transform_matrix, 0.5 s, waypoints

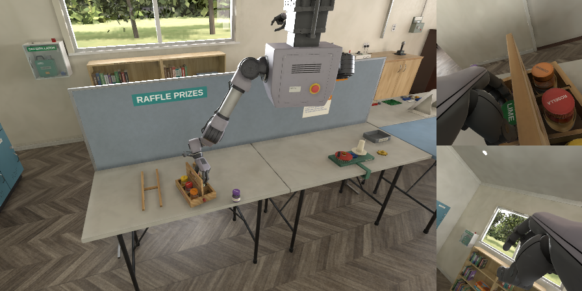R 645 -37 1632, 41 68 -61, 48 40 78, 15, tips 15 25 124, 22 68 126, 5 43 74, -11 40 66, -27 38 59. L 85 488 835, -13 15 -98, 75 66 0, 37, tips 15 -20 124, 23 -72 125, 5 -72 125, -12 -43 55, -28 -40 51. Base. Camera -1132 416 1789, 86 -3 -50, -5 -100 -2
right matrix: -0.772 0.481 0.415 0.645 0.616 0.405 0.676 -0.037 0.157 0.777 -0.609 1.632; gripper: 0.015; thumb: 0.015 0.025 0.124; index: 0.022 0.068 0.126; middle: 0.005 0.043 0.074; ring: -0.011 0.040 0.066; little: -0.027 0.038 0.059
left matrix: -0.643 0.755 -0.131 0.085 0.739 0.656 0.154 0.488 0.202 0.002 -0.979 0.835; gripper: 0.037; thumb: 0.015 -0.020 0.124; index: 0.023 -0.072 0.125; middle: 0.005 -0.072 0.125; ring: -0.012 -0.043 0.055; little: -0.028 -0.040 0.051
base: 0.000 0.000 0.000

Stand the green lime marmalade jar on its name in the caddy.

right gripper: 0.016; index: 0.023 0.068 0.126; middle: 0.005 0.043 0.073; ring: -0.012 0.040 0.066
left matrix: -0.643 0.755 -0.131 0.085 0.739 0.656 0.153 0.488 0.201 0.002 -0.980 0.835; gripper: 0.041; thumb: 0.015 -0.017 0.124; index: 0.023 -0.074 0.126; middle: 0.005 -0.074 0.125; little: -0.027 -0.040 0.051
